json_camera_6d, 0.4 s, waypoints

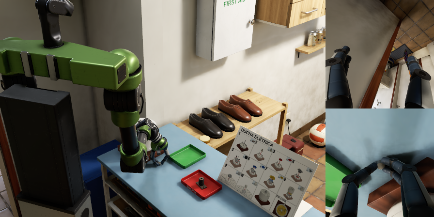R -16 287 2040, 2 87 49, -100 5 -5, 8, tips 0 -13 145, 12 11 146, -12 13 146. L -836 -44 2183, -20 56 81, -37 72 -59, 126, tips 0 75 145, 12 -74 147, -12 -74 147. Base. Camera 2129, -2 -87 -49
{"right": {"position": [-0.016, 0.287, 2.040], "rotation": [0.065, 0.487, -0.871, -0.998, 0.048, -0.047], "gripper": 0.008, "thumb": [0.000, -0.013, 0.145], "index": [0.012, 0.011, 0.146], "middle": [-0.012, 0.013, 0.146]}, "left": {"position": [-0.836, -0.044, 2.183], "rotation": [0.909, 0.412, -0.065, -0.368, 0.721, -0.587], "gripper": 0.126, "thumb": [0.000, 0.075, 0.145], "index": [0.012, -0.074, 0.147], "middle": [-0.012, -0.074, 0.147]}, "base": [0.000, 0.000, 0.000]}

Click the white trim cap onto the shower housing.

{"right": {"position": [-0.017, 0.285, 2.039], "rotation": [0.065, 0.487, -0.871, -0.998, 0.048, -0.047], "gripper": 0.000, "thumb": [0.000, -0.006, 0.142], "index": [0.012, 0.005, 0.144], "middle": [-0.012, 0.007, 0.144]}, "left": {"position": [-0.836, -0.044, 2.183], "rotation": [0.909, 0.412, -0.064, -0.368, 0.721, -0.587], "gripper": 0.126, "thumb": [0.000, 0.075, 0.145], "index": [0.012, -0.074, 0.147], "middle": [-0.012, -0.074, 0.147]}, "base": [0.000, 0.000, 0.000]}
